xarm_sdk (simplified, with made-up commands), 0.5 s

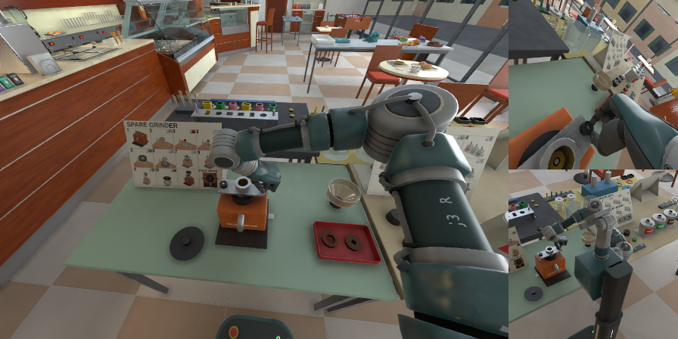R 476 6 197, -1 -1 -100, 37 -93 1, 0, tips 6 37 121, 16 58 123, 7 45 63, -10 43 56, -22 42 51. Base. Head 6 46. Camera 132 5 637, 69 7 -72, 10 -99 0
arm.set_servo_cartesian([475.8, 5.6, 197.0, 179.6, 0.8, 21.9])
arm.set_gripper_position(0)
arm.move_thumb(6.2, 37.4, 120.7)
arm.move_index(16.1, 57.9, 123.2)
arm.move_middle(6.6, 45.0, 62.8)
arm.move_ring(-10.3, 42.5, 56.0)
arm.move_little(-21.8, 41.7, 51.2)
base.move(0.0, 0.0, 0.0)
head.move(5.7, 45.9)

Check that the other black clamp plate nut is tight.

arm.set_servo_cartesian([476.4, 4.8, 196.3, 179.6, 0.9, 21.8])
arm.move_thumb(17.5, 63.7, 109.9)
arm.move_index(21.4, 30.5, 110.7)
arm.move_middle(6.6, 45.1, 62.9)
arm.move_ring(-10.7, 42.1, 55.8)
arm.move_little(-21.3, 41.5, 51.6)
base.move(0.3, -0.1, -0.1)
